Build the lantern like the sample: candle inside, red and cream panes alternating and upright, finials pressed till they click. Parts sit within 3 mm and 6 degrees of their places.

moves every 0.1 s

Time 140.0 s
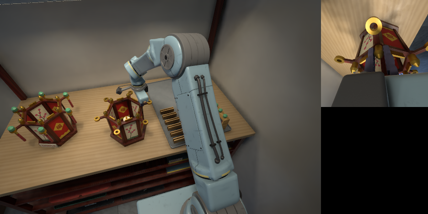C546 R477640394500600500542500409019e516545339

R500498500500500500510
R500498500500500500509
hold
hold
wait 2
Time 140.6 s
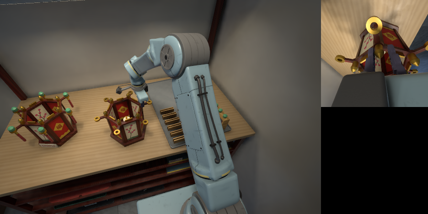C546 R477640394500600500542500409028e516545339

R500496500
R500490501
R500477501
R503468500500499500503
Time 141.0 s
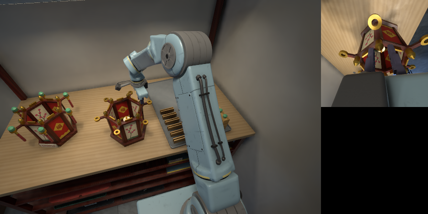C546 R477633394500600500542500409028e517544337

R515471499500494500500
R529480498500489500500e524487491
R542490498500485500500
R549496497500482500500
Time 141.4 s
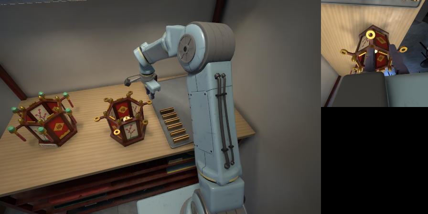C546 R491626393500600500558500418031e526538332

R550501496500481500500
R551504496500481500500
R551506496500481500500
R550507496500481500500
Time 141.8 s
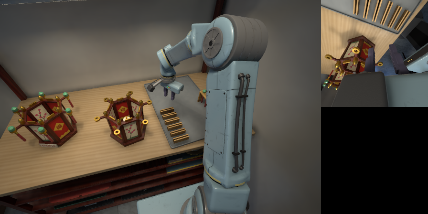C546 R513628391500600500579500439031e538534328

R551508497500481499500
R551509497500481499500
R549510496500482500500e529501497
R551511496500482500500e531503497
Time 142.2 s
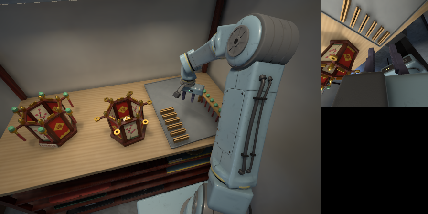C546 R535632390500600500593500464031e551533326

R550512496500481500500
R549513496500481499500
R550514496500481499500
R550515496500481500500
